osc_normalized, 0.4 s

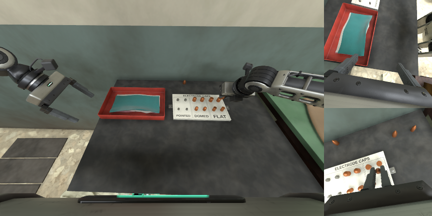R 485 -303 80, 51 -6 -86, -12 -99 0, 15. L 369 295 145, -3 -57 -82, -100 6 0, 109. Base. Head 0 52. Camera 115 0 459, 61 0 -79, 0 -100 0

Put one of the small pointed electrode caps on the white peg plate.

[-0.099, 0.491, -0.002, 0.004, -0.004, 0.068, 1.00, 0.000, 0.000, 0.000, 0.000, 0.000, 0.000, -0.98, 0.000, 0.000, 0.000, 0.000, 0.000]
